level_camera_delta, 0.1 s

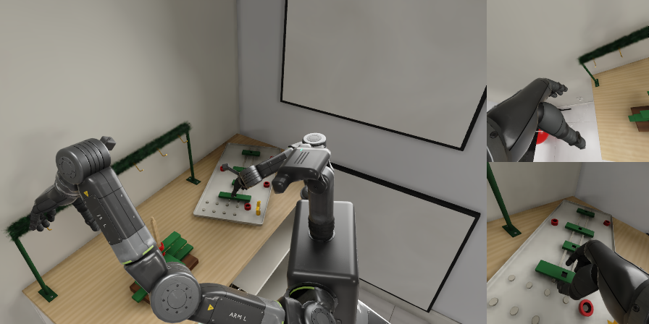R -55 969 1148, -41 91 9, 22 0 97, 22, tips 15 21 124, 15 73 126, 7 43 74, -10 40 66, -22 39 59. L -396 552 550, 0 100 0, 98 0 -21, 96, tips 15 12 123, 21 -106 124, 4 -106 125, -13 -107 122, -28 -104 102. Base. Camera 1031, -1 58 82, 100 2 0

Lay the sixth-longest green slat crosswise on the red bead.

R500506505500500500501t499500500i500500500m500500499r500500499l500500500 L500500500 B500500500
